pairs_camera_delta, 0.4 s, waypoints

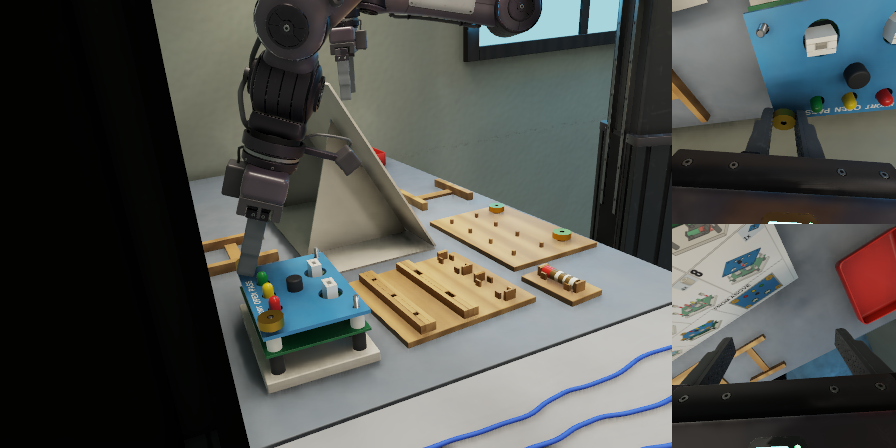R 25 -275 1023, 9 93 36, 10 -37 92, 110. L -105 42 596, -25 91 32, 8 35 -93, 23. Base. Camera 322, -9 -93 -36

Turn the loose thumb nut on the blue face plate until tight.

R: position x=+0 y=+0 z=+0 | L: position x=-1 y=+1 z=-3 rotation rx=+4.6 ry=+48.7 rz=+18.6 grip=-23 | base forward=+0 left=+0 turn_left=+0.0
